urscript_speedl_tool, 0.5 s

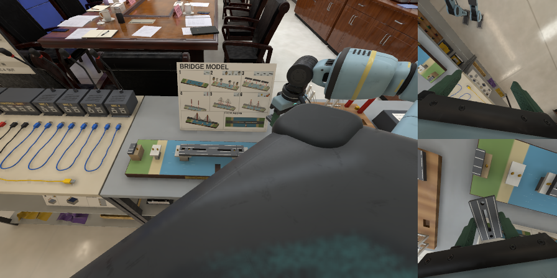R 277 453 455, 1 100 1, -90 1 -43, 49. L -420 211 -31, 0 100 0, -79 0 -62, 110. Base. Head -38 51. Camera 1392, 0 78 63, 100 0 0

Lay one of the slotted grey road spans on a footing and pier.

speedl(in_tool([-0.072, 0.267, -0.006, -0.01, 0.00, -0.67]), a=5) # right
rq_move(165) # right
speedl(in_tool([0.000, 0.000, 0.000, 0.00, 0.00, 0.00]), a=5) # left
rq_move(0) # left
set_base([0.000, 0.000, 0.000])
set_head([0.00, 0.00])
